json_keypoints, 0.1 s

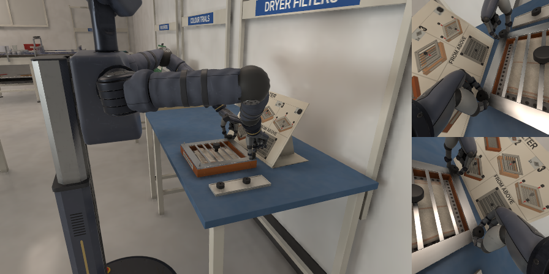R 570 -61 918, 0 0 -100, 76 65 0, 12, tips 16 28 124, 15 66 125, 7 45 63, -10 43 56, -22 42 51. L 573 169 918, 0 0 -100, -70 71 0, 13, tips 16 -27 124, 15 -64 125, 7 -45 63, -10 -43 56, -22 -42 51. Base. Camera 35 -962 1388, 32 88 -36, 94 -34 0
{"right": {"points": [570.7, -60.3, 1037.9, 558.0, -71.2, 918.0, 582.7, -50.1, 917.9], "thumb": [15.9, 28.0, 124.0], "index": [14.8, 66.4, 125.1], "middle": [6.8, 44.7, 62.9], "ring": [-10.1, 43.4, 55.6], "little": [-22.0, 41.8, 50.5]}, "left": {"points": [573.5, 168.9, 1037.9, 561.6, 180.6, 917.9, 584.9, 157.1, 917.9], "thumb": [15.8, -26.6, 124.2], "index": [15.0, -64.3, 125.5], "middle": [6.9, -45.2, 62.5], "ring": [-9.8, -43.0, 55.9], "little": [-21.9, -41.6, 51.1]}, "base": [0.0, 0.0, 0.000]}

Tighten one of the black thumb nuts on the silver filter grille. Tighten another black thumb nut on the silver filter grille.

{"right": {"points": [571.3, -59.4, 1038.6, 562.1, -64.5, 918.6, 579.6, -54.8, 918.5], "thumb": [17.9, 51.0, 116.0], "index": [18.8, 44.4, 117.1], "middle": [6.8, 44.7, 62.8], "ring": [-10.2, 43.7, 55.4], "little": [-21.6, 41.8, 50.5]}, "left": {"points": [574.0, 169.8, 1037.7, 568.3, 178.2, 917.7, 579.2, 161.5, 917.7], "thumb": [15.8, -42.6, 119.2], "index": [18.0, -47.2, 119.5], "middle": [6.9, -45.3, 62.5], "ring": [-9.9, -43.5, 55.6], "little": [-21.3, -40.8, 51.4]}}
